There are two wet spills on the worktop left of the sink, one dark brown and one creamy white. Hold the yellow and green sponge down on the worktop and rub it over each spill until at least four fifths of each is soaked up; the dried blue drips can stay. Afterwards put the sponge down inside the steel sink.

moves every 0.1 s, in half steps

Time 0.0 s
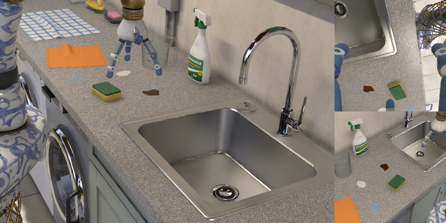C527 R483645604500600501404500529142t500418647i571541647m429541647e412578563

hold
R495504512500506500500t500505500i496498500m504498500
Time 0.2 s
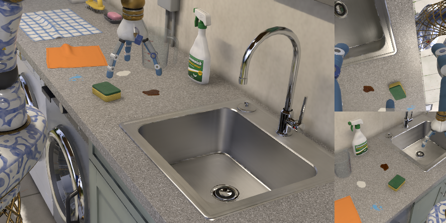C527 R483645604500600501404500529142t500418647i571541647m429541647e412578563

R487512531500514500500
R480520553500518500500t500504500i496498500m504498500
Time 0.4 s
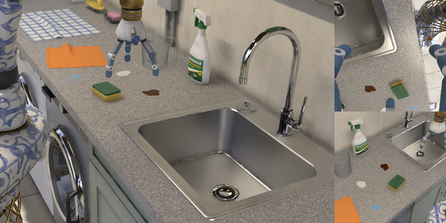C527 R481647608500600501406500535138t500423647i567539647m433539647e412577565

R476526571500520500500t500503500i497498500m503498500
R470532581500520500500t500507502i490494503m510494503
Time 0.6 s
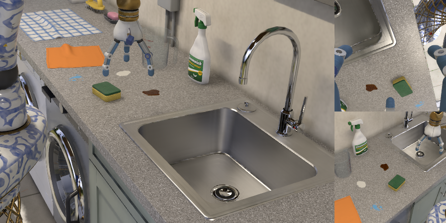C527 R478650616500600500409500542134t500425647i565537647m435537647e412575569

R466534589500520500500t500501500i499499500m501499500
R466536591500520500500t500505502i491495502m509495502
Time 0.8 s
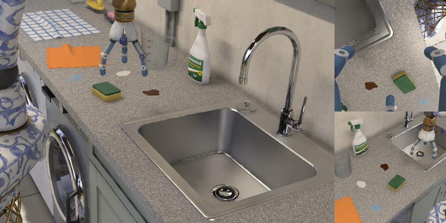C527 R474654625500600500413500549127t500427648i561535648m439535648e412574574

R467536594500520500500t500516502i478487502m522487502
R465536593503520500500t500502500i498499500m502499500
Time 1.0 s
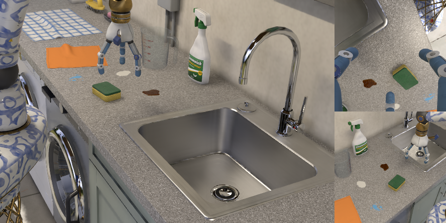C527 R471658635500600499416500555102t500437650i549528650m451528650e414573579

R466538591503522500500t500493497i511506497m489506497
R466544589500522500500t500489497
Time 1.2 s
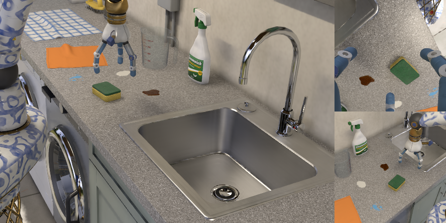C527 R467662645500600500421500562122t500429647i559534648m441534648e417573584

R469550586500520500500
R472552578501520498500i503502499m497502499
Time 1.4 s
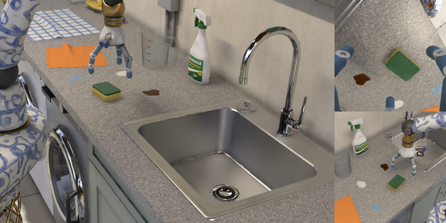C527 R464667654500600499426500567131t500426647i564537647m436537647e421574589

R477550566503520500500
R481546552503520500500
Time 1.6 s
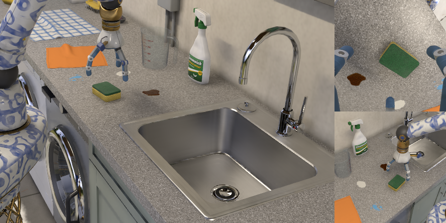C527 R461673660500600500431500573132t500426646i564537647m436537647e426576594

R486538535501520498500
R491524521500516500500
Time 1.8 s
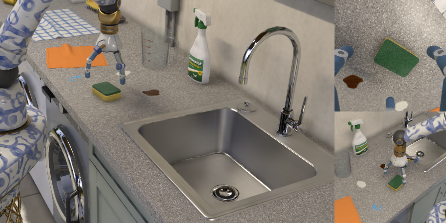C527 R460676663500600499437500578132t500426646i564537647m436537647e429577597

R495510509
hold
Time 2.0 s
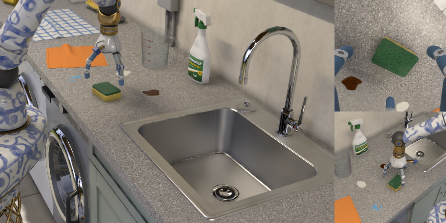C527 R460677664499600499438500579132t500426646i564537647m436537647e430578598

hold
hold
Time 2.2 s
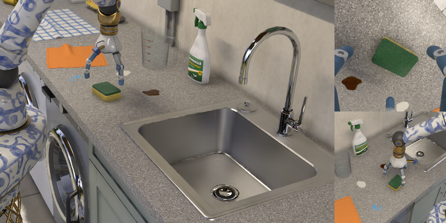C527 R460677664500600500438500579132t500426646i564537647m436537647e430578598

R500502500t500501500
R498514499t500509500i495497500m505497500e498498506
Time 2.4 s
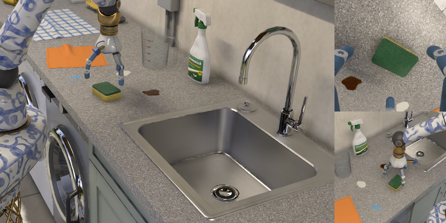C527 R460678664500600500438500579131t500427646i564537647m436537647e430578598

R495528496t500514500i490495500m510495500e502502507
R493540496501500498500t500511500i490494500m510495500
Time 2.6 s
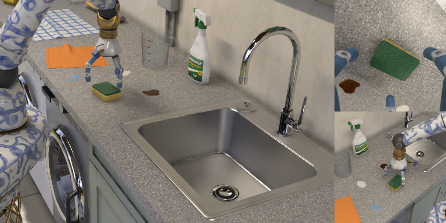C527 R459681664500600500438500579114t500437647i557533647m443533647e430578599

R494546498t500506500i491494500m509495500
R498544499t500503500i490494500m509494500
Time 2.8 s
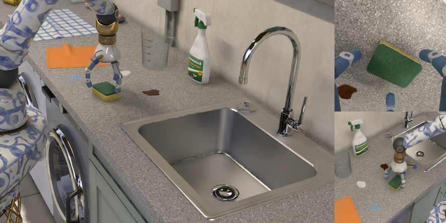C527 R458686663500600500438500579104t500440647i552530647m448530647e432579600

R498538499t500503500i490495500m509494500
R500528500t500505500i490495500m510494500
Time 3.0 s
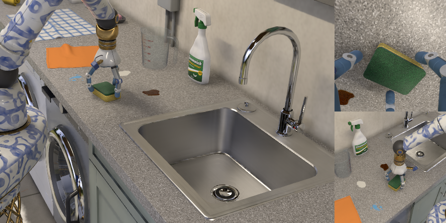C527 R458690663500600500438500579094t500442647i546527647m454527647e434581600

R500520500t500508500i490494500m510494500
Rt500509500i490494500m510494500
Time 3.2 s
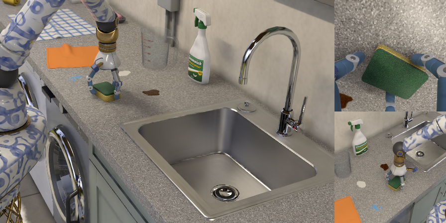C527 R458692663500600500438500579081t500447647i540523647m460523647e435582601

Rt500508500i496497500m505497500
R500500500t500508500i495497500m505498500
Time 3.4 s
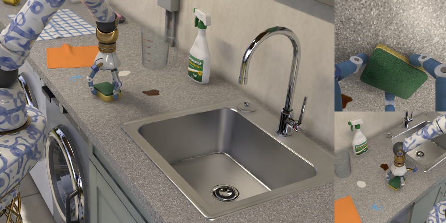C527 R458692663500600500438500579075t500452647i538521647m461521647e435582601

Rt500511500m505498500
Rt500503500i493497499m507497499
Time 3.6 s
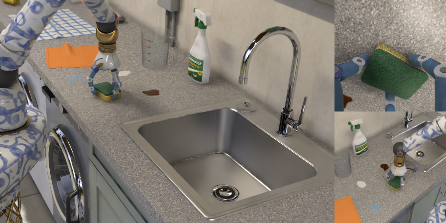C527 R458692663500600500438500579070t500456647i537521647m463521647e436582601

Rt500508499i486493497m514493497
R500498500t500511498i481490495m518490495
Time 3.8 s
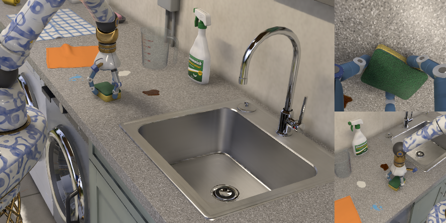C527 R458692663500600500438500579063t500458647i533518646m467519646e436582601

R499488502t500512497i483491495m517491495
R501474506t500511498i485492496m515492496
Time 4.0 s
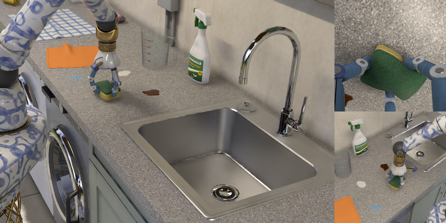C527 R458690664500600500438500579052t500462646i528516645m472516645e435581601

R504468524t500507499i491495498m510495498
R507468545t500504500i494497499m506497499
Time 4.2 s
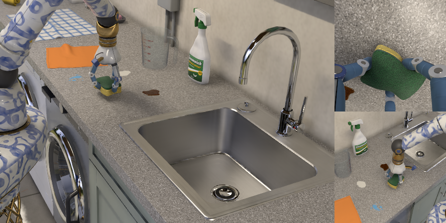C527 R459687667500600500438500579050t500463646i527515646m473515646e434581601

R511480571i495498500m504498500e521518543
R513492588t500502500i496498500m504498500e530530561
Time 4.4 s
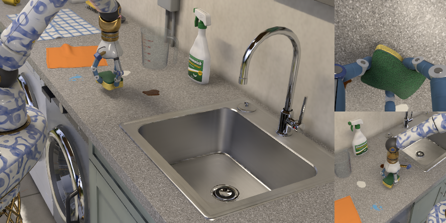C527 R460685675500600500438500579053t500462646i529516647m471516647e436583605

R514500597i496499499m503498499
R514500597t500502500i496498499m504498499
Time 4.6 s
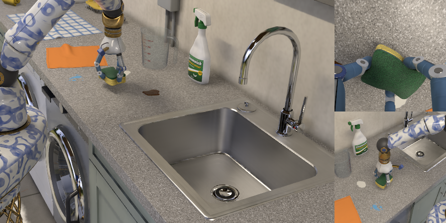C527 R461685685500600500438500578056t500461647i530517647m470517647e440587612

R513498598i496498499m504498499
R514500597i496498499m504498499
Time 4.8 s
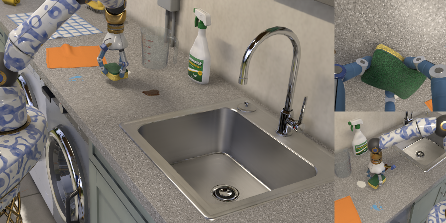C527 R463685696499600500438500578057t500460647i530517647m469517647e444592620

R515500598t500502499e524560572
R515500598m504498499e519564575
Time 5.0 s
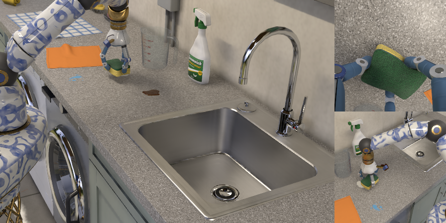C527 R464685706499600500438500578058t500460647i531517647m469517647e446598628

R515502598i496498499e513572578
R514508594m504498499e504574581
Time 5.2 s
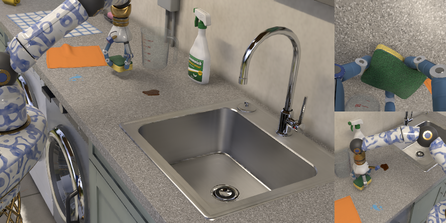C527 R466685716499600499438500578059t500459647i531517647m468517647e448606636

R511524571t500503500
R508536548
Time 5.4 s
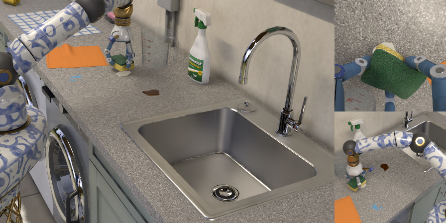C527 R466688723499600499438500578060t500459647i532517647m468518647e447613644

R504536524
R502528510m505498499
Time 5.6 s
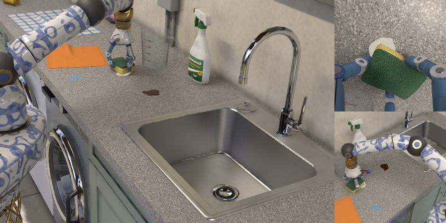C527 R467692725500600500438500578060t500459647i532517647m468518647e447617647

R500516503
R500506500
